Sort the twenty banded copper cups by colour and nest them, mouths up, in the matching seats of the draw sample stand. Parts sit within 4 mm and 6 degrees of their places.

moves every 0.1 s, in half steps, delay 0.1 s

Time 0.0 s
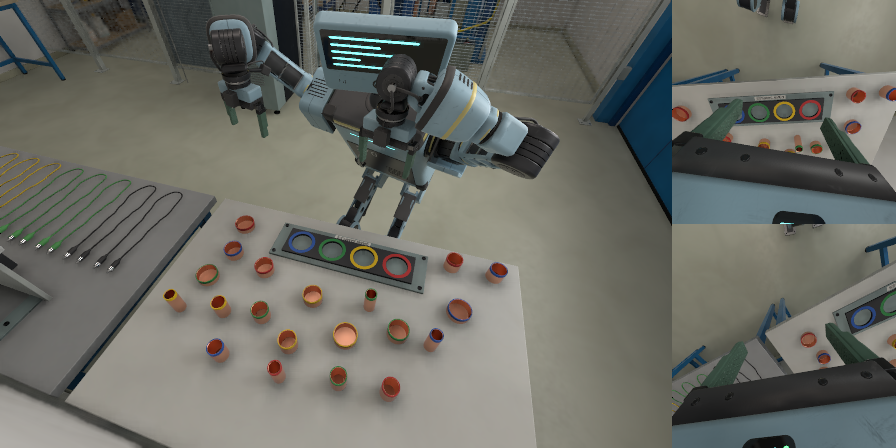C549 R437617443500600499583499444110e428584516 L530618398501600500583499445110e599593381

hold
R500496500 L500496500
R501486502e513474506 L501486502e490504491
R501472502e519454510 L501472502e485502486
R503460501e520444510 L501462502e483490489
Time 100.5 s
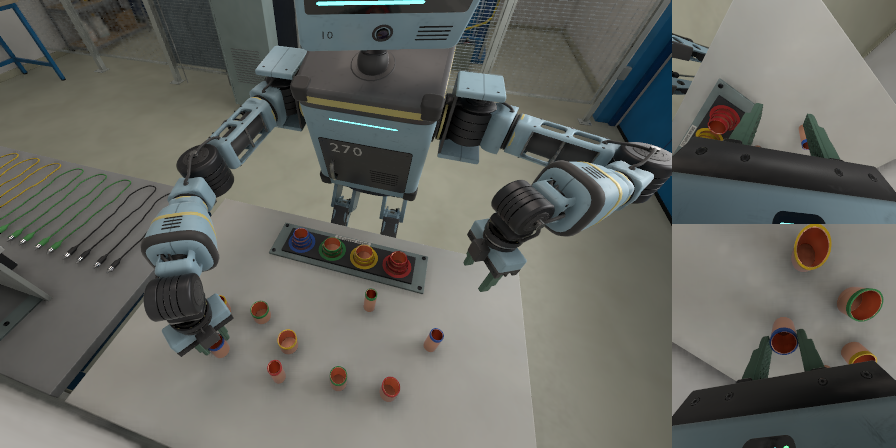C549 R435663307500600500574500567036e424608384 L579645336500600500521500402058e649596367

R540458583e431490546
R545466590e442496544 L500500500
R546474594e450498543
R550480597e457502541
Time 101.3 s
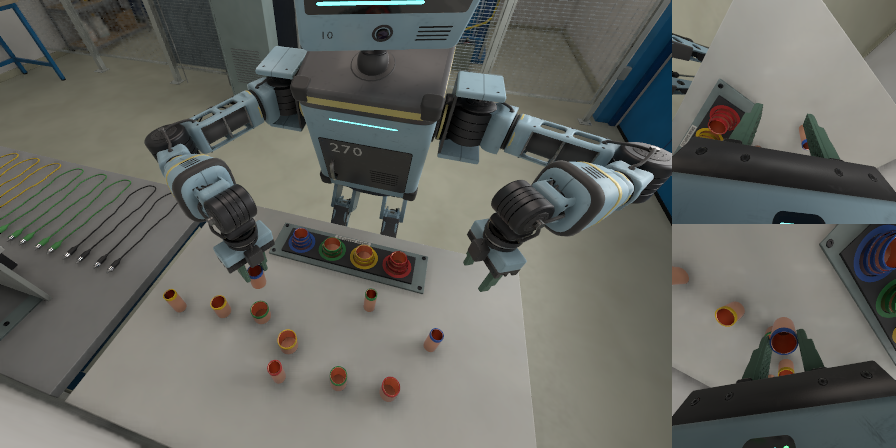C549 R454650345500600499574500568036e402605401 L579645337500600500521500402058e649596367

R550496599e488506515
R550498599e494504508
R550504599e497508503
R544504588e502506499
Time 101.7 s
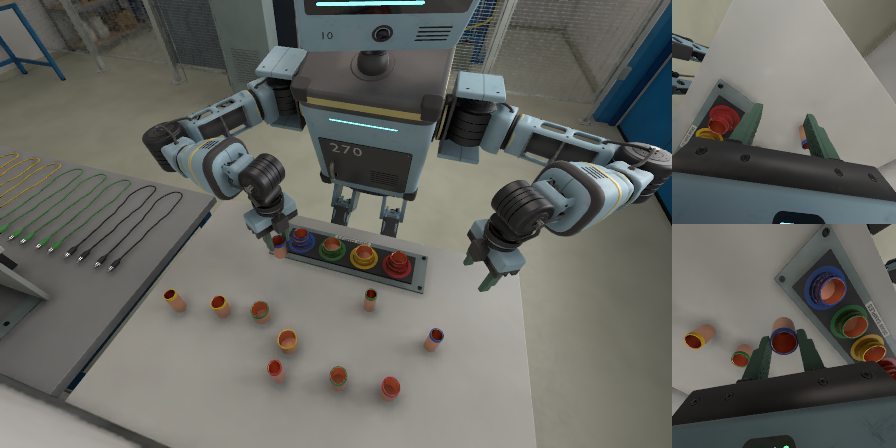C549 R465650366500600500574500568036e399607405 L579646337500600500521500402058e649596367

R539508579
R529508558
R519510536
R510506516
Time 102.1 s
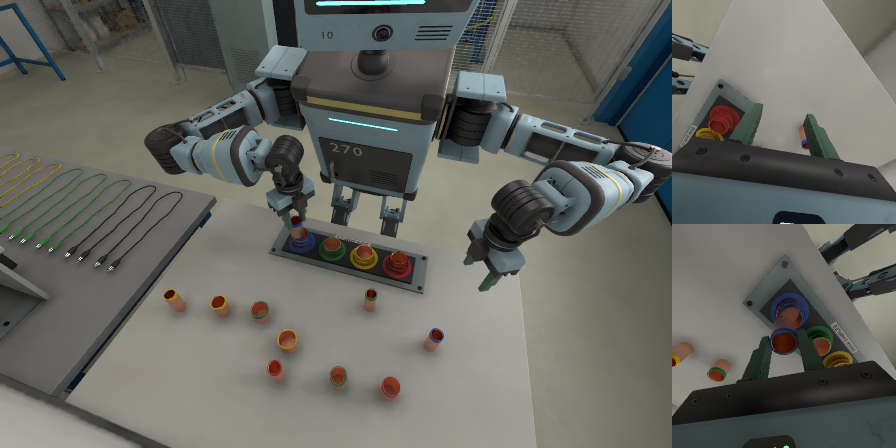C549 R473651383500600500574500567036e400608404 L579645337500600500521500402058e649596367

R504502505
hold
hold
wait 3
R501506502
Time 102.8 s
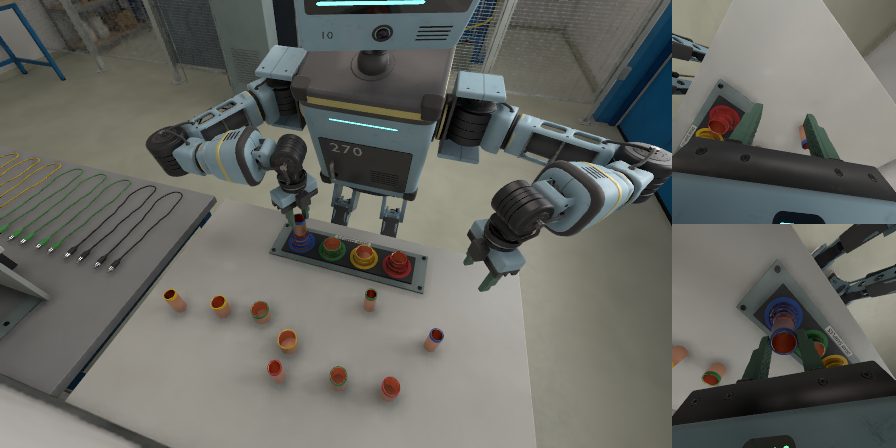C549 R474652385500600500574500568036e400609404 L579645337500600500521500402058e649596367

R501514502
R501516502
R501516502
R500516500
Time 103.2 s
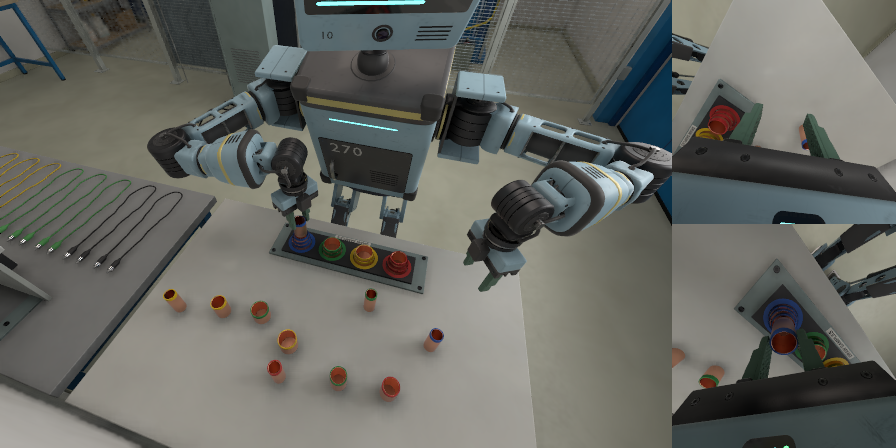C549 R474655385500600500574500568036e400610404 L579645337500600500521500402058e649596367

R500514500
R500518500
R500522500
R500526500
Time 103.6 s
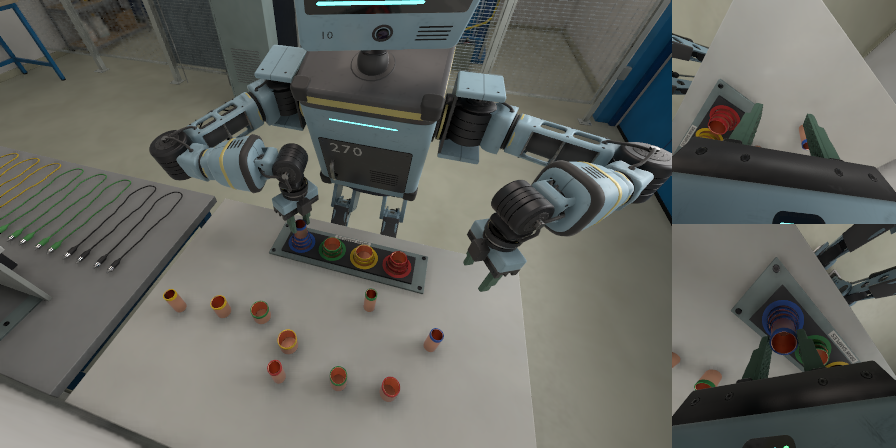C549 R474659385500600500574500568036e400613405 L579645337500600500521500402058e649596367

R500524500
R500520500
R500514500
hold
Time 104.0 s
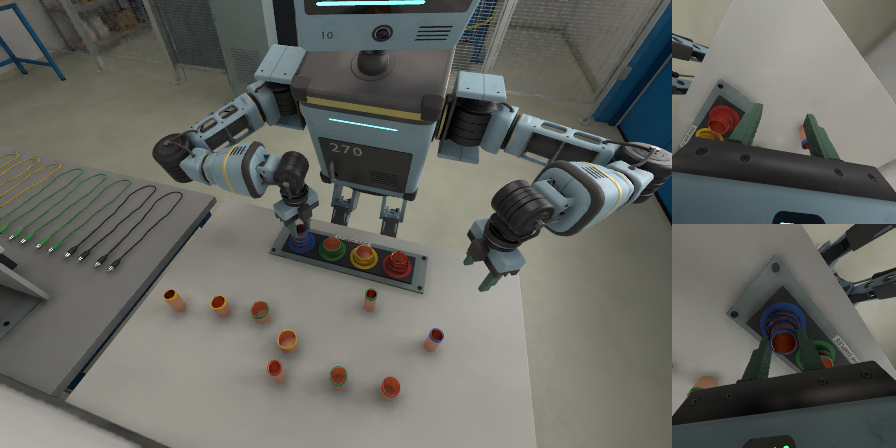C549 R474664385500600500574500568036e400616406 L579645337500600500521500402058e649596367

R500502500
hold
hold
R500500500500500500515
hold
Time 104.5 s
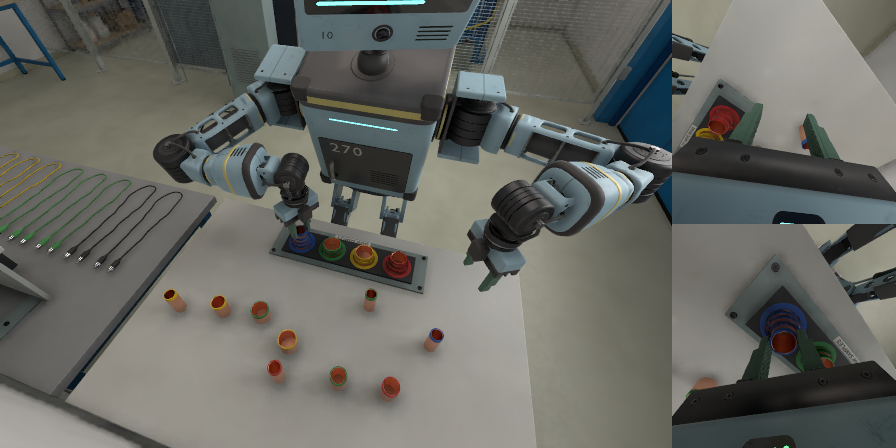C549 R474665385500600500574500568036e400616406 L579645337500600500521500402058e649596367

hold
hold
R500498500
R500486500
R499472496
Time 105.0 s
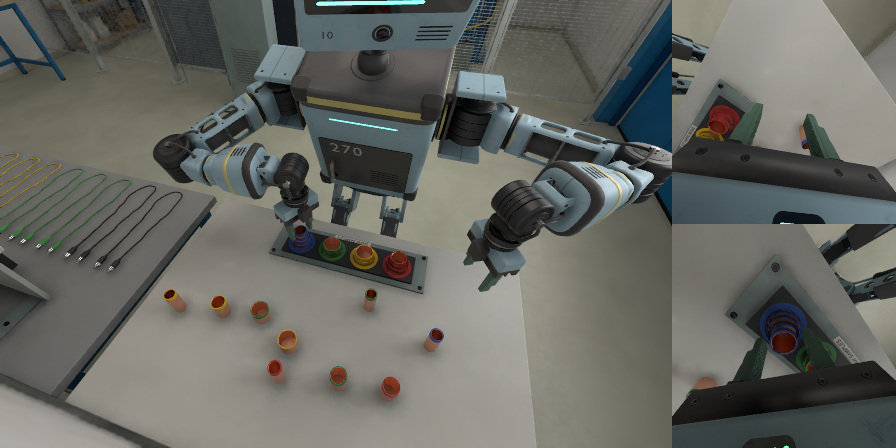C549 R474664385500600500574500568051e400616406 L579645337500600500521500402058e649596367

R494458483
R487450464500500500511
R477466436
R471488413e500482494
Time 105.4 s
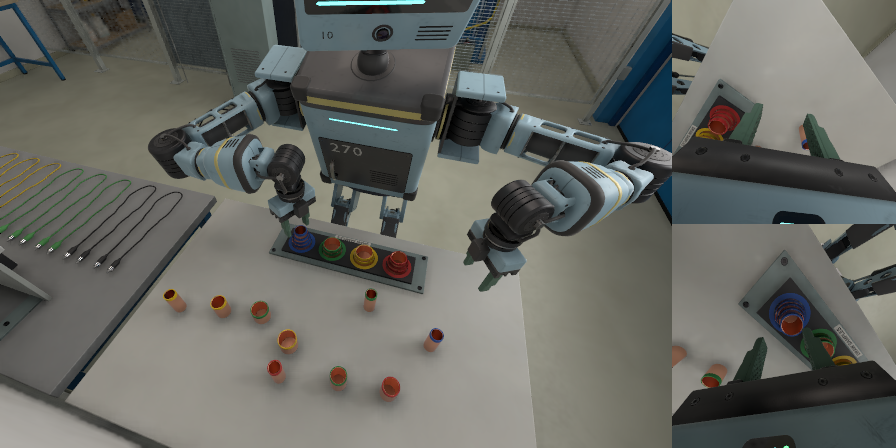C549 R472655379500600500574500568057e400612405 L579645337500600500521500402058e649596367

R467504401e505490490
R464512398e512496485
R464518398e515502484
R464520398e522502477
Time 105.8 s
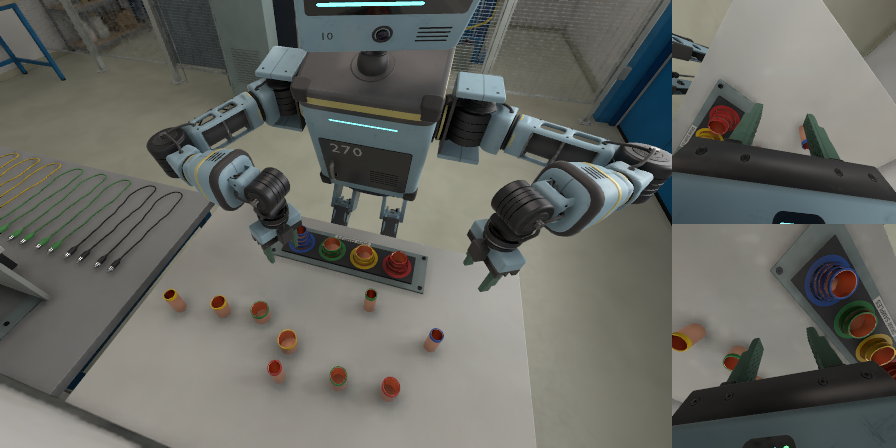C549 R465656358501600501574499567062e401609403 L579645337500600500521500402058e649596367

R466524400e527504473
R465526402e532504470
R469524413
R474522428
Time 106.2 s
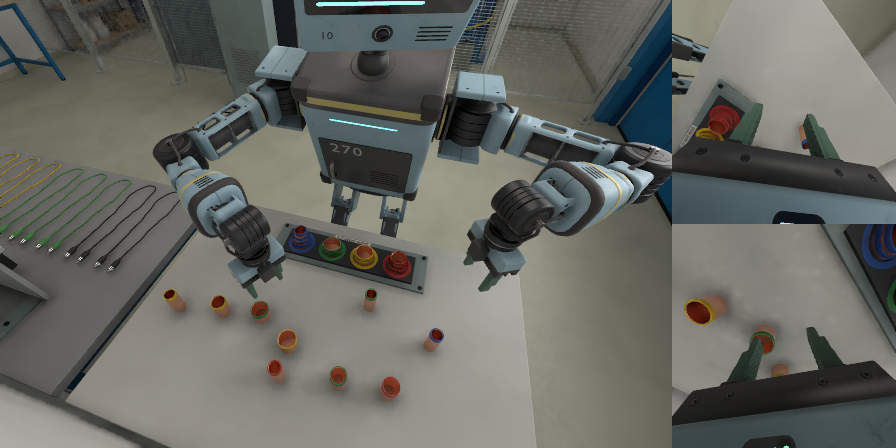C549 R457661337501600501574499567062e407610397 L579645337500600500521500402058e649596367

R483522453
R491518474
R499512490
R499504498
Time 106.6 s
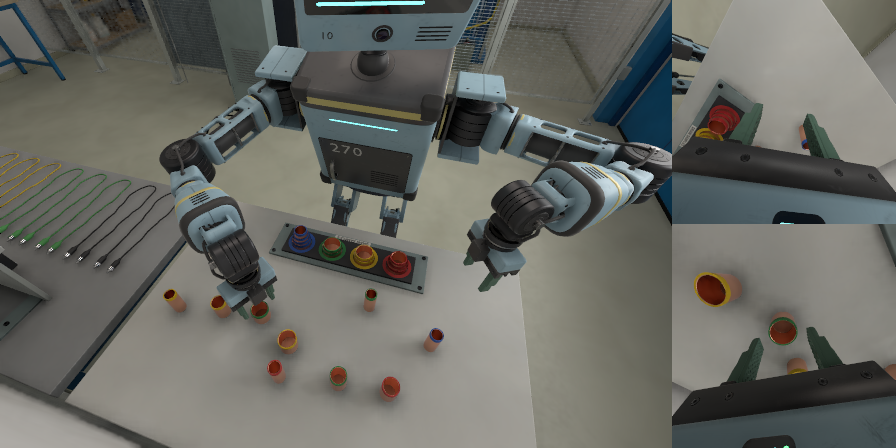C549 R454665328501600501574499568062e411611393 L579645337500600500521500402058e649596367

hold
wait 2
R500506500
R501512502
R499522503
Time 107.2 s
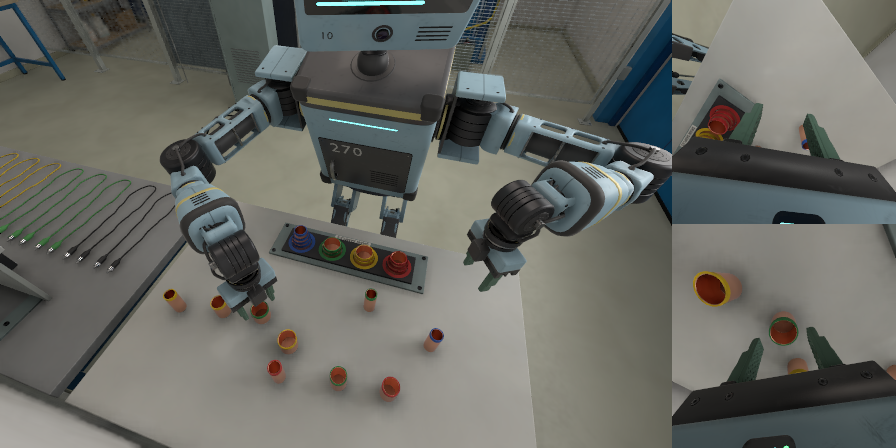C549 R454665328501600500574499567062e411612393 L579645337500600500521500402058e649596367

R498526501
R500522500
R502514499
hold
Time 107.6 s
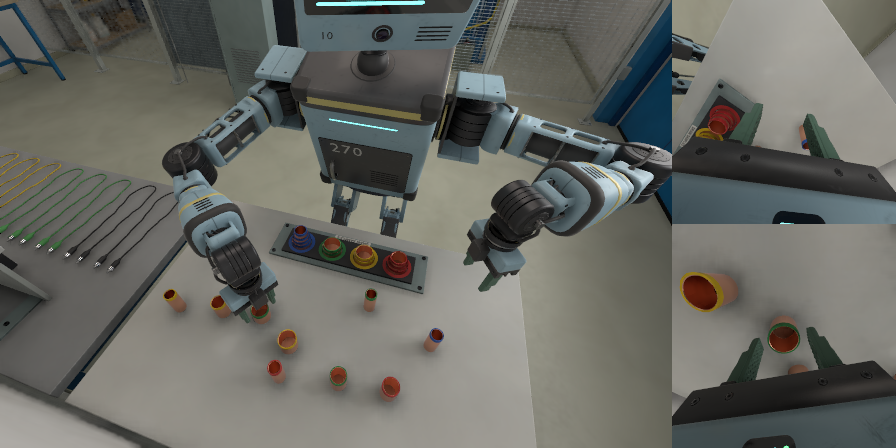C549 R454670328501600500574499567062e412614393 L579645337500600500521500402058e649596367

hold
R500500500500500500471
hold
hold
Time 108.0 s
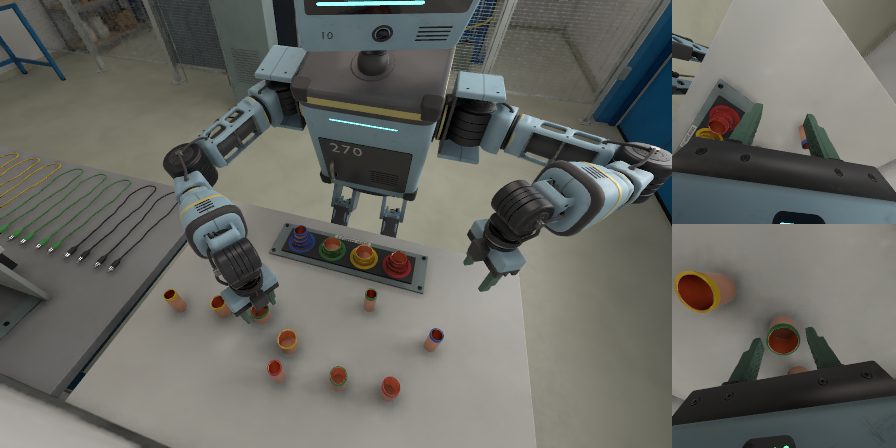C549 R454671328501600500574499567052e412614393 L579645337500600500521500402058e649596367

hold
hold
hold
R502488506
R508476512
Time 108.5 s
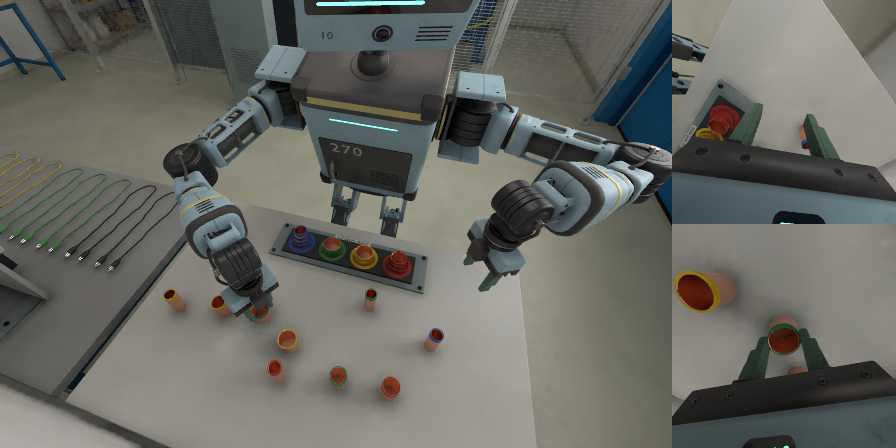C549 R454671328501600500574499567042e412614393 L579645337500600500521500402058e649596367

R525464529
R545458550e489482506
R560460566e489484506
R565468574e494492502
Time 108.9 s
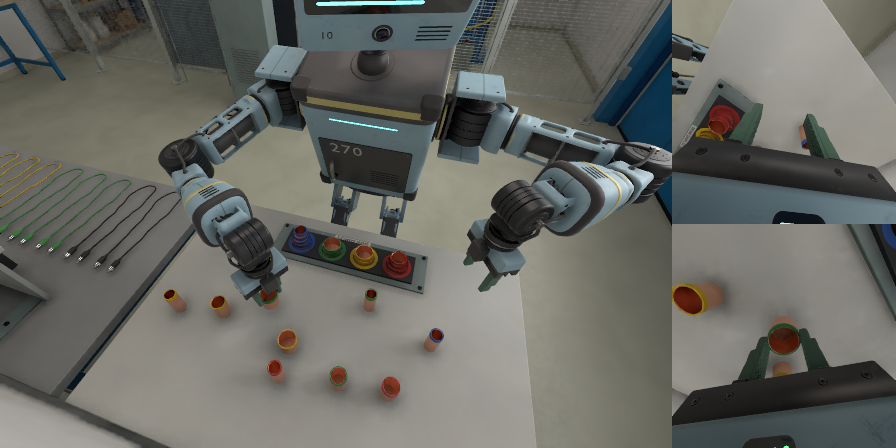C549 R461663336500600500574500568042e410612394 L579645336500600500521500402058e649596367

R566478578e499500498
R569480579e506500494
R571484581e514502491
R569486579e521502486
